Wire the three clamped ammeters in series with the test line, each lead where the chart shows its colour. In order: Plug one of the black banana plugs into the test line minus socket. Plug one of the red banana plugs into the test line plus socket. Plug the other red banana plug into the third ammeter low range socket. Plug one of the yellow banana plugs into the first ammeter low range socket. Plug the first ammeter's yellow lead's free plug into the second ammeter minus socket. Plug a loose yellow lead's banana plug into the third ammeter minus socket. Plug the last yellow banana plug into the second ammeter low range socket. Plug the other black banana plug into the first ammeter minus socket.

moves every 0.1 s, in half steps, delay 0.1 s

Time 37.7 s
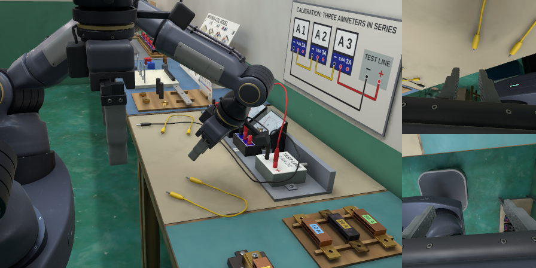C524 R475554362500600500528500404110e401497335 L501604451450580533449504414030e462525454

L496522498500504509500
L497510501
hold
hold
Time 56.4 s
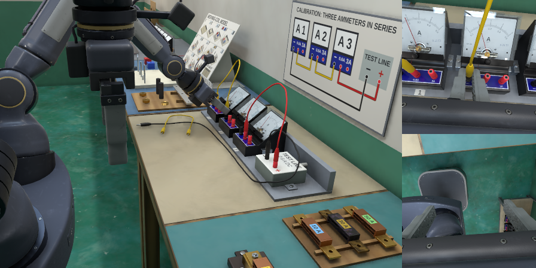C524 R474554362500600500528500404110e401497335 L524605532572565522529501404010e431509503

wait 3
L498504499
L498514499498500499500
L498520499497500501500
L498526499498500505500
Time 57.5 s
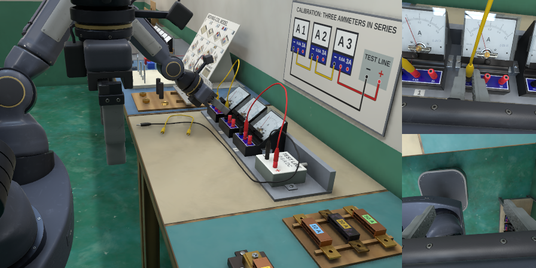C524 R474554362500600500528500404110e401497335 L524605532574564523529500404010e431509504

hold
L496534498496500509500
hold
hold
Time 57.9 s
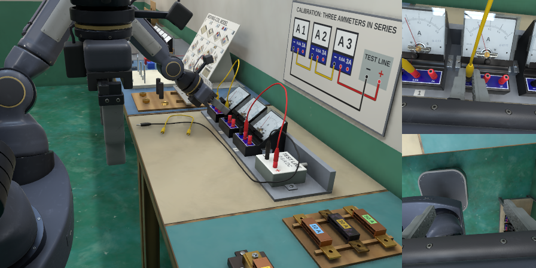C524 R474554362500600500528500404110e401497335 L524605532574564522529500404010e431510504

L498520499498500505500
L498510499498500504500
L498502499499500502500
L498498499500500500500
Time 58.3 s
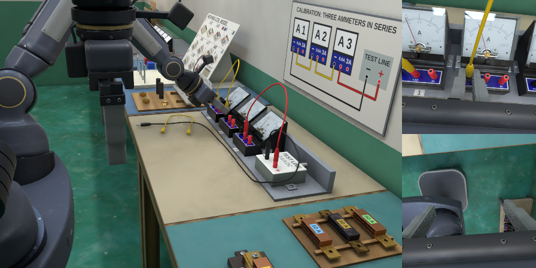C524 R474554362500600500528500404110e401497335 L524605532574564522529500404010e431509504

L500496500
L500496500501500498500
hold
hold
L500496500501500498510
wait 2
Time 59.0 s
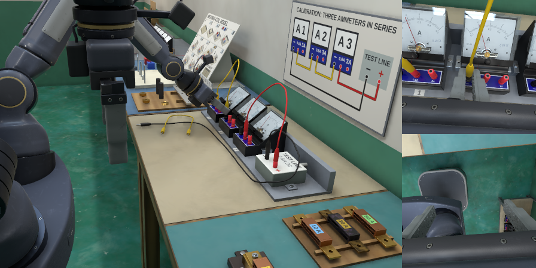C524 R474554362500600500528500404110e401497335 L524605532574564522529500404010e431509504

hold
L496500498
L490496498
L483488495
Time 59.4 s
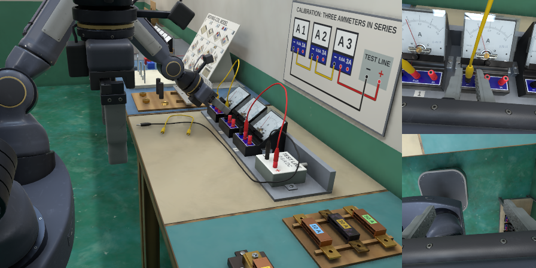C524 R474554362500600500528500404110e401497335 L524605532574563522529500404020e431509504

L471476492497500501500
L462468488494498504500
L454462486487492510500
L451462483479484517500
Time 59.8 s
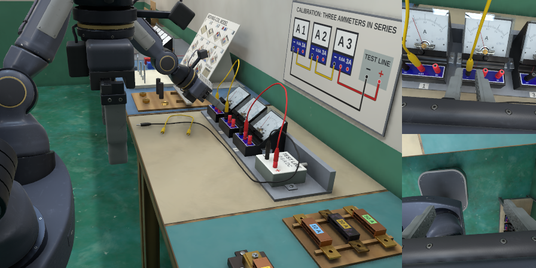C524 R474554362500600500528500404110e401497335 L519600530573565522529499404020e424505503

L454466484468478528500
L461472485459472534510
L462478488452466540500
L465486485451466542500
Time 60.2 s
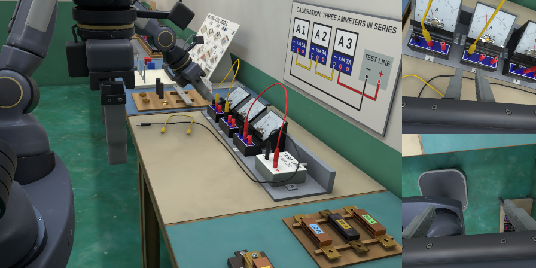C524 R474554362500600500528500404110e401497335 L509593527556581515546485413020e416499497

L467496486449466541500
L471506487449466541500
L474516489449466541500
L476524490449466541500
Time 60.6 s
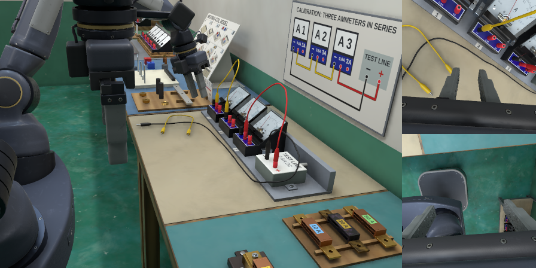C524 R474554362500600500528500404110e401497335 L502592524527596492573474437030e422502498

L475528491452466540500
L475530491452468540500
L478532490453468538500
L482536492455470537500
